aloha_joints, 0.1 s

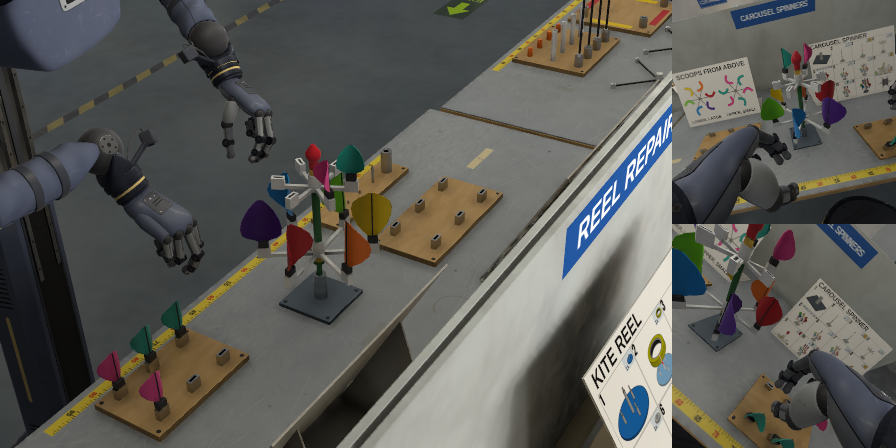R joints -6 31 -64 121 -29 -80 78, 272 -89 179, 1 1 -100, 99 -11 1, 17, tips 15 31 125, 24 63 126, 6 62 125, -10 40 66, -21 39 59. L joints -44 54 -13 125 17 -21 50, 257 218 209, -3 -42 -91, -100 9 0, 33, tips 15 -23 125, 23 -70 125, 6 -71 125, -10 -41 66, -22 -39 60. Torso joints 904. Base. Camera 983 -1290 1139, -29 78 -55, 95 31 -5
[-0.773, 0.937, -0.234, 2.176, 0.294, -0.372, 0.868, 0.34, 0.015, -0.023, 0.125, 0.023, -0.070, 0.125, 0.006, -0.071, 0.125, -0.010, -0.041, 0.066, -0.022, -0.039, 0.060, -0.110, 0.545, -1.124, 2.109, -0.512, -1.397, 1.366, 0.17, 0.015, 0.031, 0.125, 0.024, 0.063, 0.126, 0.006, 0.062, 0.125, -0.010, 0.040, 0.066, -0.021, 0.039, 0.059, 0.904, 0.000, 0.000, 0.000]

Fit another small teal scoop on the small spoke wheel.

[-0.771, 0.936, -0.237, 2.173, 0.294, -0.370, 0.867, 0.34, 0.015, -0.023, 0.125, 0.023, -0.070, 0.125, 0.006, -0.071, 0.126, -0.010, -0.041, 0.066, -0.021, -0.039, 0.060, -0.158, 0.505, -1.113, 1.976, -0.579, -1.364, 1.504, 0.17, 0.015, 0.031, 0.124, 0.024, 0.062, 0.125, 0.006, 0.063, 0.125, -0.010, 0.040, 0.066, -0.021, 0.039, 0.059, 0.905, 0.000, 0.000, 0.000]
